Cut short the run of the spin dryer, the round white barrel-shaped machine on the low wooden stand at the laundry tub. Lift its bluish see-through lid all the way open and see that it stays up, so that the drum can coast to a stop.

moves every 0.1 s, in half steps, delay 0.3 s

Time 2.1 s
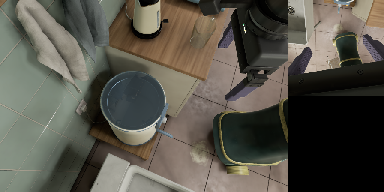C568 R544580294499600500503500600110e617494304

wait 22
R500500500500500500460
R502508501500500503460
R500522503502502507460
R501542506503504513460
R500560510503504518460
R500578513505506525461
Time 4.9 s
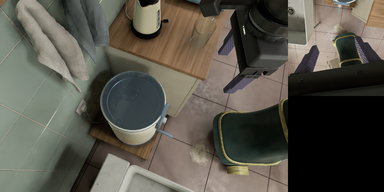C568 R544582295497600500504500600060e617494304

R500592513507508529500
R498598512507508529500
R497600510507508529500
R498596509506506531500
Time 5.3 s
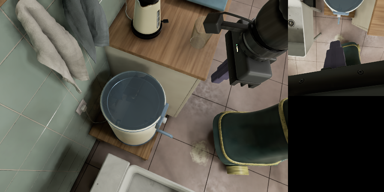C568 R543598297480598505508497600000e617494302

R499594507506506531500
R499594507506508528500
R496596507507508529500
R495596509507508532500
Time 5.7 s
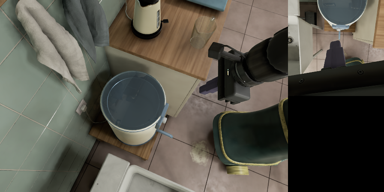C568 R543620299460591510515495599000e608501289

R495594509507508532500
R495594509507508532500
R497596510507508532500
R498598509509506530500
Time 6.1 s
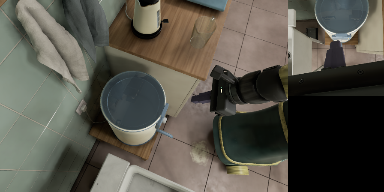C568 R542641301442580517522495598000e596524263

R499598507509506530500
R498596506506508531500
R498596506506508531500
R499592507506508531500
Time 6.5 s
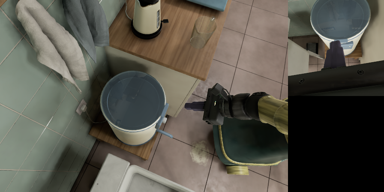C568 R542662303427564524528495596000e588558247

R501590506507508529500
R502578504505506525500
R502562504503504518500
R502542504503504513500
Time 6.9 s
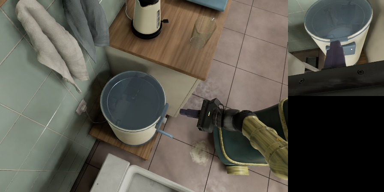C568 R541682304416544532534498594000e591592241

R502524501502502507500
R501510498500500503500
hold
hold
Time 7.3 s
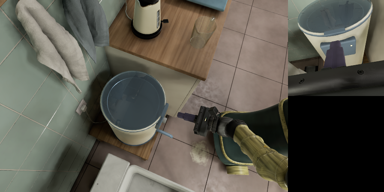C568 R541692305413535535537500593000e594606242

hold
hold
hold
hold
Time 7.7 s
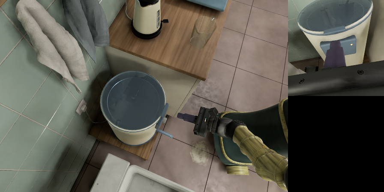C568 R541692304413534535537500593000e594607242

R483514505
R467528509
R453532516
R448526519e486524530
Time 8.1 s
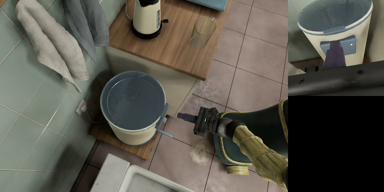C568 R540693305413534535537500593000e593607243

R455514517
R471504510
R486496504
R493494502
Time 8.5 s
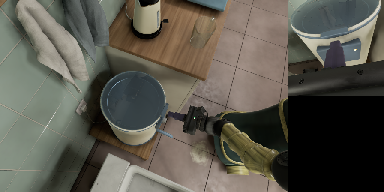C568 R530699308413534535537500593000e590612249

R497488500
R500482500
R500476500
R500472500
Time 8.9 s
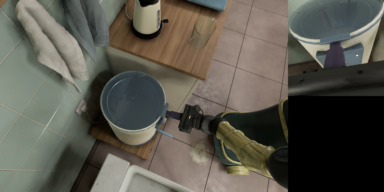C568 R528698309413535535537500593000e589611250

R499466502
R497462500
R496458502
R493452502
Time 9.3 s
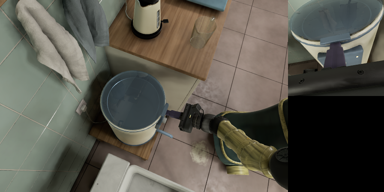C568 R528695309414537534537500593000e588607249

R484446507
R474442510
R480444509
R482448509
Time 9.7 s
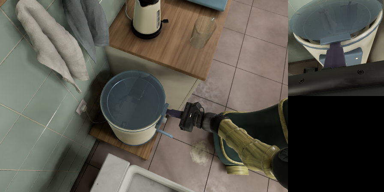C568 R526690310413537534537500593000e587603249

R478432508e493448496
R474420510e494434495
R465416515
R454414519
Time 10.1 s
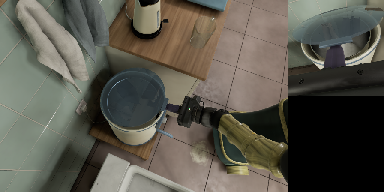C568 R522676311413534535537500593000e585592249

R445416523
R441418524
R439424525
R433426528
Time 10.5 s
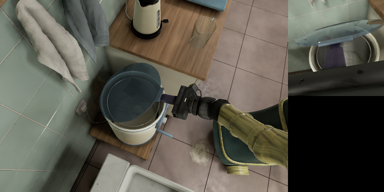C568 R512658315413535535537500593000e582575252

R430432528
R426436530e488464537
R422446532
R418452534
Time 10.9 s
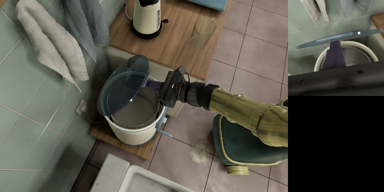C568 R498642321413535535537500593000e579563260

R417460535
R414466536
R419474532
R428484529
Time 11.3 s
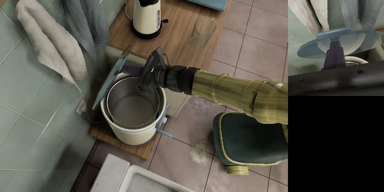C568 R480632328413535535537500593000e575559270

R439490525
R449494521
R462496515
R474498510
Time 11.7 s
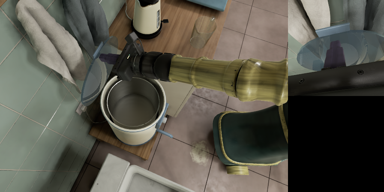C568 R464628335413535535537500593000e571564281

R486500504
hold
hold
hold
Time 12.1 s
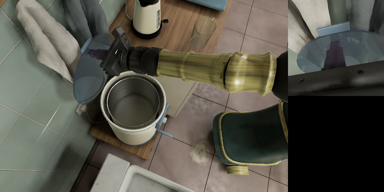C568 R458627337413535535537500593000e569568286

hold
hold
R499498502
R495498503
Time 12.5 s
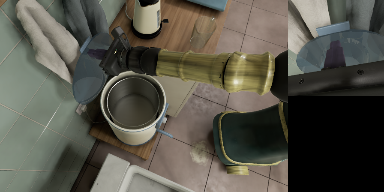C568 R458627337413534535537500593000e569568286

R491500505
R489500504
R492500504
R500500500
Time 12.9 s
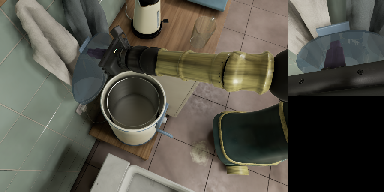C568 R457627337413534535537500593000e569569287

hold
R500500500
hold
hold
